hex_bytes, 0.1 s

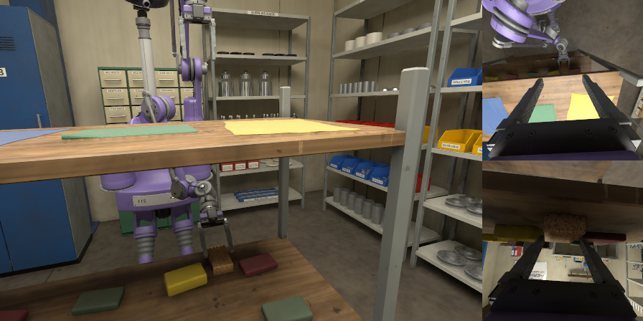R -83 463 709, 26 54 -80, 95 0 30, 73. L -131 -148 847, 0 100 0, 95 0 30, 80. Camera 1203, -1 23 97, 100 2 0

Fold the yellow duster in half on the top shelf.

7C2801786800800800156800800800800800800000
